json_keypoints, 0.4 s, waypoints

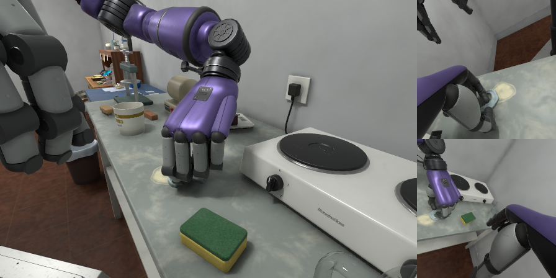R 653 -110 230, 0 0 -100, 100 0 0, 168, tips 26 -19 216, 37 182 218, 7 183 219, -22 184 213, -49 181 180. L 788 158 3, 0 -1 -100, 26 97 -1, 3, tips 29 -57 196, 33 -97 198, 10 -76 130, -17 -70 116, -37 -68 104. Camera 927 -271 306, -20 89 -40, 98 22 0
{"right": {"points": [653.4, -110.0, 350.1, 559.2, -109.9, 230.3, 747.2, -109.8, 230.0], "thumb": [26.2, -18.5, 216.2], "index": [36.9, 182.3, 218.3], "middle": [6.9, 183.1, 219.3], "ring": [-21.9, 183.8, 212.8], "little": [-49.1, 180.7, 180.0]}, "left": {"points": [787.9, 158.9, 123.3, 791.0, 168.9, 3.2, 785.2, 146.9, 3.4], "thumb": [29.0, -57.4, 195.8], "index": [32.9, -96.9, 197.9], "middle": [9.6, -75.7, 129.8], "ring": [-17.2, -70.1, 115.6], "little": [-37.2, -68.3, 104.4]}}

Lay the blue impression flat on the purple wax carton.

{"right": {"points": [653.3, -109.7, 350.0, 559.2, -109.7, 230.1, 747.2, -109.6, 230.0]}, "left": {"points": [788.0, 159.4, 127.8, 791.0, 168.6, 7.8, 785.7, 148.8, 7.9], "thumb": [30.0, -64.3, 194.0], "index": [33.3, -94.1, 195.9], "middle": [10.5, -74.9, 123.9], "ring": [-17.2, -70.1, 110.6], "little": [-36.2, -69.3, 99.4]}}
